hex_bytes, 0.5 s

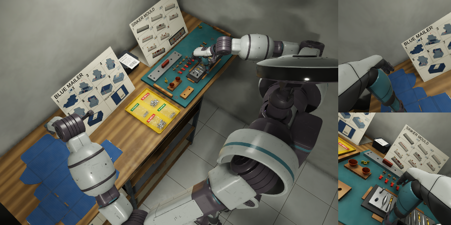R 220 1267 1151, -1 100 1, -80 -2 60, 82, tips 24 -11 153, 22 128 153, 9 54 93. L -410 1077 554, 0 100 0, 86 0 -52, 119, tips 21 13 152, 30 -130 154, 6 -130 154. Base. Camera 1342, 3 84 54, 100 -3 0

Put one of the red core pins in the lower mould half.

7D18417E68008007F25D37F485E8098017C7808800800800800800800800800800000800800800800800800800800800800800800
